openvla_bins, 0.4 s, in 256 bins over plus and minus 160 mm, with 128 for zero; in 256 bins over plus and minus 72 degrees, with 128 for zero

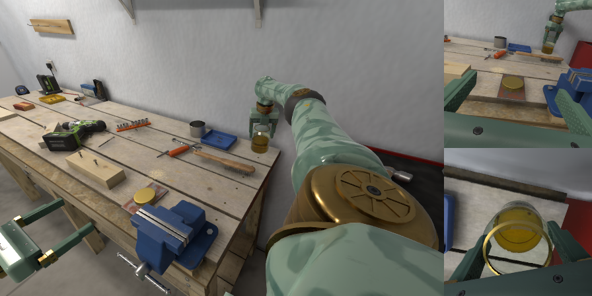R 171 -58 844, 2 77 64, 100 3 -7, 80. L -344 155 443, 51 -40 77, 85 35 -38, 110. Camera 505, 0 -83 -56

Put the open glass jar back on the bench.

128 130 129 128 128 128 240 128 128 128 128 128 128 255
